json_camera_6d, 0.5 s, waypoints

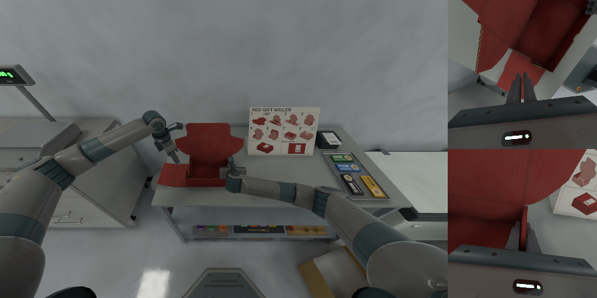R 43 91 876, -1 -19 98, 100 0 1, 14. L -247 59 774, 8 63 77, 61 58 -54, 7. Base. Head 0 45. Camera 719, 0 -70 -71
{"right": {"position": [0.043, 0.091, 0.876], "rotation": [0.002, -0.982, -0.190, 1.000, 0.001, 0.005], "gripper": 0.014}, "left": {"position": [-0.247, 0.059, 0.774], "rotation": [0.786, -0.516, 0.341, 0.613, 0.575, -0.542], "gripper": 0.007}, "base": [0.000, 0.000, 0.000], "head": [0.002, 0.786]}

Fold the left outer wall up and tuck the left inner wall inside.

{"right": {"position": [0.045, 0.096, 0.882], "rotation": [0.004, -0.975, -0.222, 1.000, 0.004, -0.001], "gripper": 0.014}, "left": {"position": [-0.339, 0.059, 0.814], "rotation": [0.047, -0.863, 0.503, 0.996, 0.001, -0.092], "gripper": 0.000}, "base": [0.000, 0.000, 0.001], "head": [0.004, 0.786]}
